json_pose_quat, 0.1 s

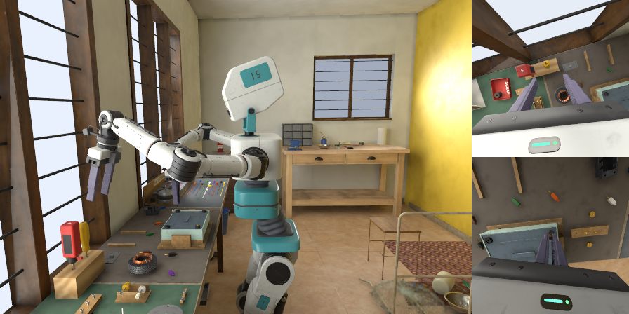R 430 -92 131, 0 0 -100, -23 -97 0, 8. L 577 367 298, 28 -4 -96, -11 -99 1, 68. Base. Camera 43 1364 576, 6 -99 -15, -100 -6 -2
{"right": {"position": [0.430, -0.092, 0.131], "rotation": [0.001, -0.993, 0.118, -0.001], "gripper": 0.008}, "left": {"position": [0.577, 0.367, 0.298], "rotation": [0.011, 0.989, -0.052, 0.140], "gripper": 0.068}, "base": [0.000, 0.000, 0.000]}

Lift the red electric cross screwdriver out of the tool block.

{"right": {"gripper": 0.000}, "left": {"position": [0.604, 0.410, 0.286], "rotation": [0.004, 0.989, -0.022, 0.145]}}
